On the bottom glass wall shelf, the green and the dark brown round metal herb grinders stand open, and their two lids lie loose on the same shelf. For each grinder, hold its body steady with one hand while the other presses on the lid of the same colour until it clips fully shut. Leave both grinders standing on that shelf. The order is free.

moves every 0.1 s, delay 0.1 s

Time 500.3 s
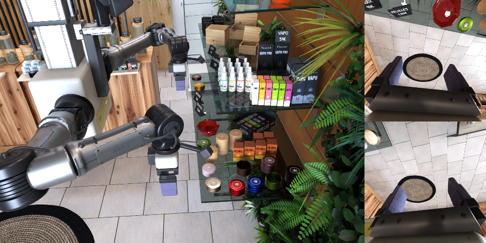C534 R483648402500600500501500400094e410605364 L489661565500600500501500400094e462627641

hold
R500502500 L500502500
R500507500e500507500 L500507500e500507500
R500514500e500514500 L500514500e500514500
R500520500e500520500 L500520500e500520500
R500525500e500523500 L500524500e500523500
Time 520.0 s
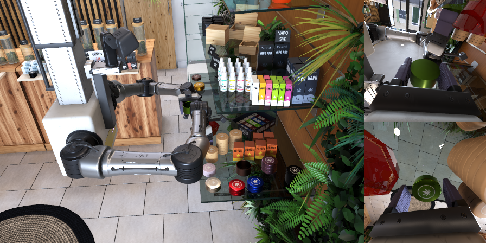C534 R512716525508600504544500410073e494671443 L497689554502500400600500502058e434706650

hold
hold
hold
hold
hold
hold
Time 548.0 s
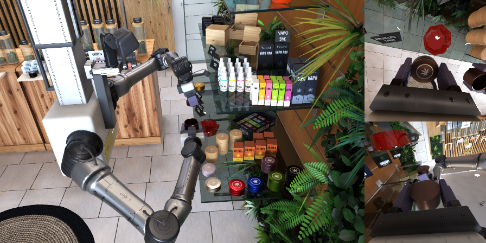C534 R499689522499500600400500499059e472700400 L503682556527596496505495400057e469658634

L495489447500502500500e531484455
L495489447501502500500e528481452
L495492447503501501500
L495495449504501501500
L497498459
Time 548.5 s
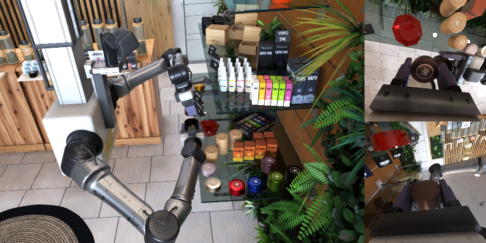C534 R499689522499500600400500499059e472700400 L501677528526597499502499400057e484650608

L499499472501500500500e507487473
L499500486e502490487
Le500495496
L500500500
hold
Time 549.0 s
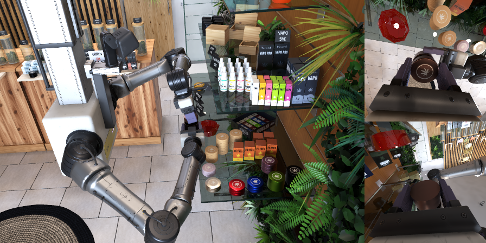C534 R499689522499500600400500499059e472700400 L500677521526597500502500400057e486646601

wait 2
L500504501
L500508501
L500509501
L500508500
L500507500
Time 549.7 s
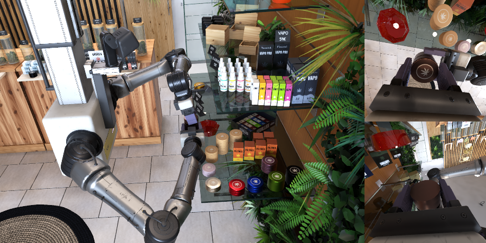C534 R499689522499500600400500499059e472700400 L501680521526597500502500400057e486648601

L500508500
L500508500
L500509500
hold
hold
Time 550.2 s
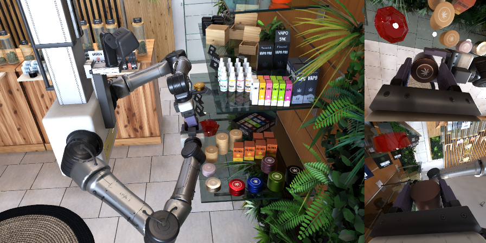C534 R499691522499500600400500499059e472700400 L500682521526597500502499400057e486649602

hold
L500501501
L500496501
hold
L501499500
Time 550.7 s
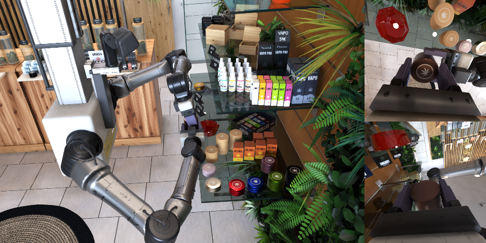C534 R499689523499500600400500499059e472699400 L500680521526597500502500400057e486648602

L500500500
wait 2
L500501500
hold
L500501500
R500500500500500500527
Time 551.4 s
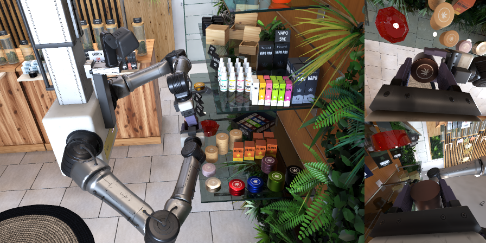C534 R499690522499500600400500499059e472700400 L500681521526597500502500400057e486649601

hold
hold
hold
hold
hold
R500500500
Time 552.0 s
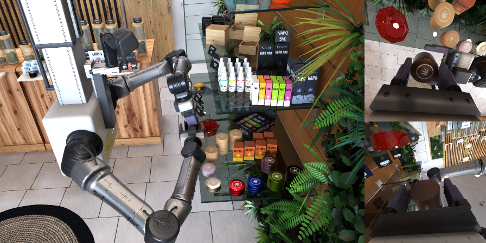C534 R499689522499500600400500499086e472700400 L500681521526597500502500400057e486649601

hold
R500500498
R500500489
R500500477 L501500499
R500500463 L502503491500503500500
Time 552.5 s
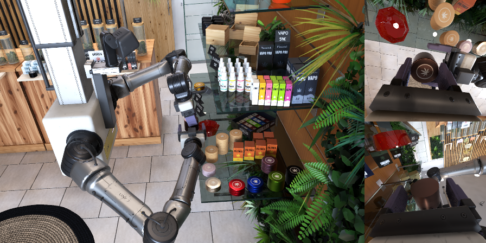C534 R499689516499500600400500499086e469701397 L501681521526597500502500400057e486649601

R500500453 L504507482500506499500
R500500448 L511509472499509498500
R500500447 L518508466498512497500
R500500448e464505476 L524507464498514496500
R500500448e464509481 L526507463498514494500
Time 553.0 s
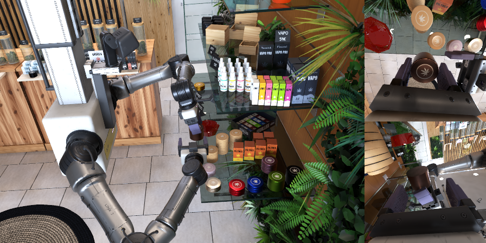C534 R499689492499500600400500499086e451704382 L508685507529596494484498401057e490652590

R500500448e465511485 L526507463498514494500
R501500448e467511488 L526507464499514493500
R501500448e470508490 L526509466498514492500
R501500448e472509492 L524511469498515492500
R500500449e476512496 L524518475499515492500
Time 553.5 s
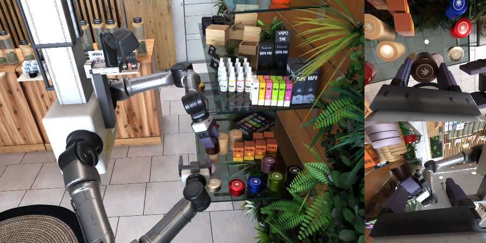C534 R500689464499500600400500499086e434708375 L521690489537591483460500408057e493656577

R500500452e480514500 L525524481500514492500
R500500462e486509500 L525525486500513494500
R501500474e492506501 L525522489499514498500
R501500486e497505502 L526515490499514503500
Re500503502 L526509491501514507500
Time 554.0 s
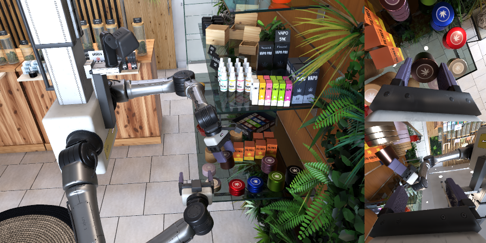C534 R500689447499500600400500499086e427712374 L534701481537589473438502421057e494665572

L523506491505511509500
L519507491509509510500
L516506491509507508500
L516506493507506506500
L512508497504504503500
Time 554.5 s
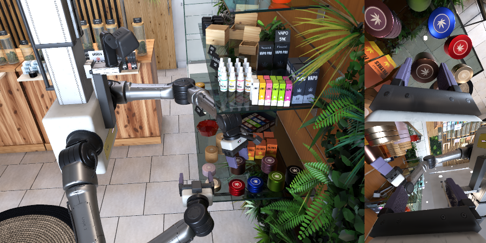C534 R500689447499500600400500499086e427713374 L545705477518596480426500433057e493666556

L507510500
L503507501500501499500
hold
L501501500
hold
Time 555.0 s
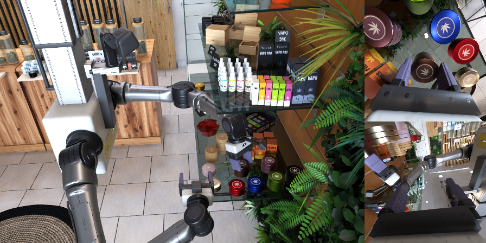C534 R500689447499500600400500499086e427713374 L547707477517597480424500434057e492668553

hold
L500501500500500500516
hold
hold
hold
hold
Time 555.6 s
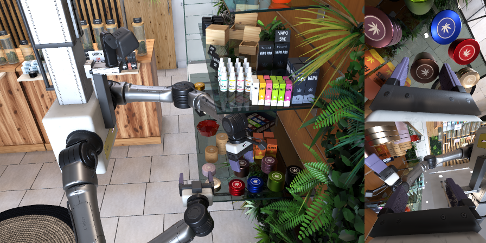C534 R500689447499500600400500499086e427713374 L547708477517597480424500434073e492668553

hold
hold
L499495501498500498500
L498490502495500495500
L496487504491500492500e505495529
L493487504488500490500
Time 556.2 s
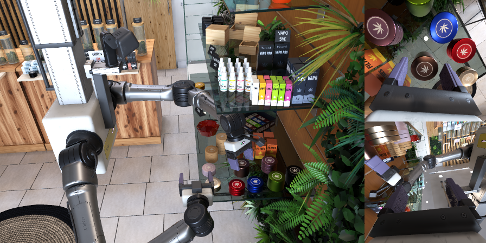C534 R500689447499500600400500499086e427712374 L546704478523594474425501434073e493667560

L488487504488500490500
L480489503489500491500
R500500500 L468492503492500494500
L457497503e499496524
Re501501499 L451498503
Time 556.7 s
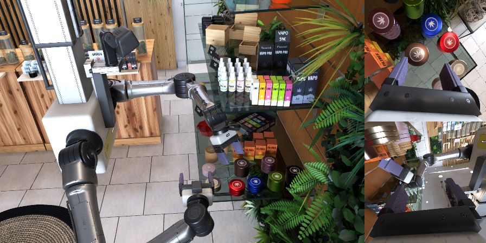C534 R500689447499500600400500499086e427713374 L533700479536584460425501434073e494666576

L449496502501501501500
L448494501
L448495501501500502500
L449494502
L452494502
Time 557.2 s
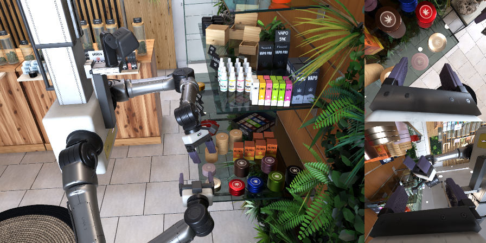C534 R500689447499500600400500499086e427713374 L506697480535585460425500434073e493662580

L462496501501500501500
L474497500
L487498499
hold
L500500500
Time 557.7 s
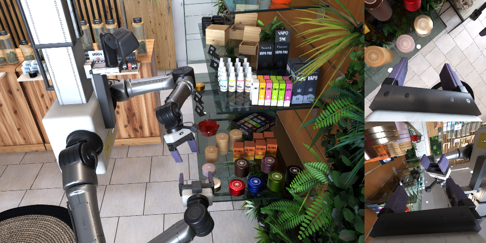C534 R500689447499500600400500499086e427713374 L494695480534585461425500434073e493661578

hold
hold
hold
hold
hold
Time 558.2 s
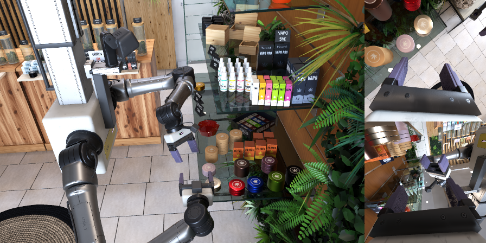C534 R500689447499500600400500499086e427713374 L494695480534586461425500434073e493661578

hold
hold
hold
hold
hold
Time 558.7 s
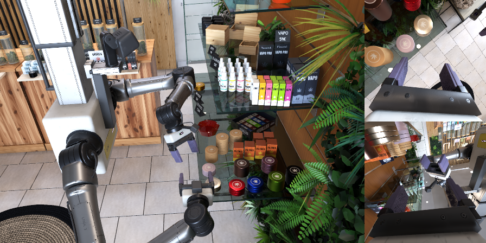C534 R500689447499500600400500499086e427713374 L494695480534586461425500434073e493661578

done
